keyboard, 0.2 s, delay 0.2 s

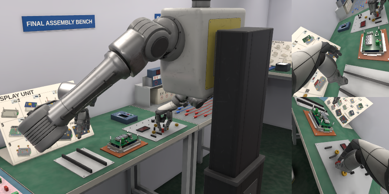R 86 591 1430, -5 100 1, -99 -5 11, 0, tips 17 39 134, 17 62 136, 7 47 73, -11 44 65. L -274 509 1204, 0 100 0, -3 0 -100, 84, tips 11 -1 133, 26 -101 135, 7 -101 135, -11 -43 71. Base. Camera 1418, 0 28 96, 100 0 0

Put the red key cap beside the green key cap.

R> a18 r16 s19 middle 0 0 -1 ring 0 0 -1
